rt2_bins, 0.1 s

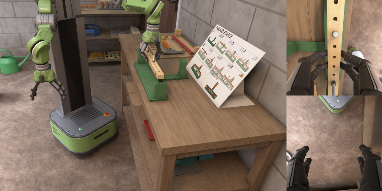R 367 -396 769, 0 0 -100, 67 74 0, 126, tips 18 -74 147, 18 74 147, -18 74 147, -18 -74 147. L 635 50 925, -1 -2 -100, -57 -82 2, 23, tips 18 19 145, 18 -20 145, -18 -20 145, -18 19 145. Base. Camera 1346 -797 1399, -56 63 -54, 73 68 4

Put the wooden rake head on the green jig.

0 128 128 128 128 128 128 0 128 128 128 128 128 128 128 128 128 128 128 128 128 128 126 128 128 128 238 128 128 128 128 128 128 128 128 128 128 128 128 128 128 128
